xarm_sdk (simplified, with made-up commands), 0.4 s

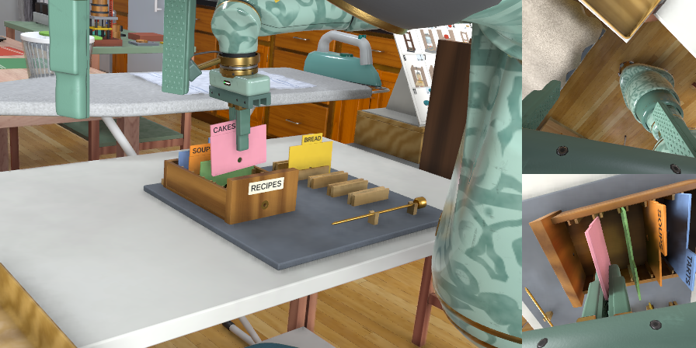R 533 -203 123, -5 -8 -100, 90 -43 -1, 3. L 324 398 321, 0 0 -100, 0 -100 0, 110. Base. Camera 39 786 407, 40 -87 -29, -90 -43 7
right.set_servo_cartesian([533.3, -202.6, 123.3, -179.5, 5.5, 64.6])
right.set_gripper_position(21)
left.set_servo_cartesian([324.2, 398.0, 320.6, 180.0, 0.0, 0.1])
left.set_gripper_position(850)
base.move(0.0, 0.0, 0.0)

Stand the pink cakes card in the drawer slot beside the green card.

right.set_servo_cartesian([533.6, -200.5, 107.6, -179.5, 5.3, 64.7])
right.set_gripper_position(0)
left.set_servo_cartesian([324.1, 398.0, 320.5, 180.0, 0.0, 0.1])
